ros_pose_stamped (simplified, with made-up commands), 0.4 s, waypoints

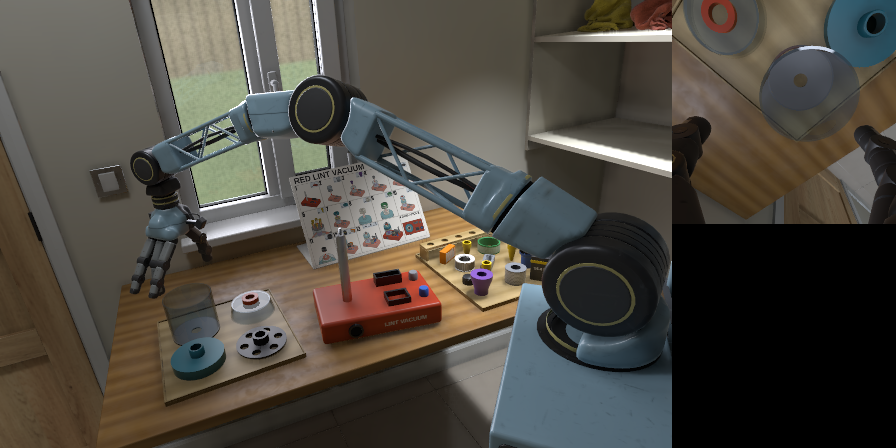R 961 -69 173, 1 0 -100, 0 100 0, 144, tips 0 -85 176, 30 125 157, 0 82 179, -30 125 157. Base. Camera 119 649 699, 44 -80 -40, -89 -44 -10
pose: {position: {x: 0.9607, y: -0.0693, z: 0.1728}, orientation: {x: 0.001, y: 1.000, z: 0.000, w: 0.004}}
gripper: {position: 0.1439}
thumb: {thumb_x: 0.0000, thumb_y: -0.0849, thumb_z: 0.1758}
index: {index_x: 0.0303, index_y: 0.1246, index_z: 0.1567}
middle: {middle_x: 0.0000, middle_y: 0.0823, middle_z: 0.1786}
ring: {ring_x: -0.0303, ring_y: 0.1246, ring_z: 0.1567}
base: {forward: 0.0000, left: 0.0000, turn_left: 0.000}

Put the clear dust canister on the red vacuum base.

pose: {position: {x: 0.9391, y: -0.0421, z: 0.1715}, orientation: {x: 0.001, y: 1.000, z: 0.001, w: 0.005}}
gripper: {position: 0.1436}
thumb: {thumb_x: 0.0000, thumb_y: -0.0849, thumb_z: 0.1764}
index: {index_x: 0.0303, index_y: 0.1247, index_z: 0.1566}
middle: {middle_x: 0.0000, middle_y: 0.0827, middle_z: 0.1785}
ring: {ring_x: -0.0303, ring_y: 0.1247, ring_z: 0.1566}
base: {forward: 0.0001, left: 0.0000, turn_left: 0.000}
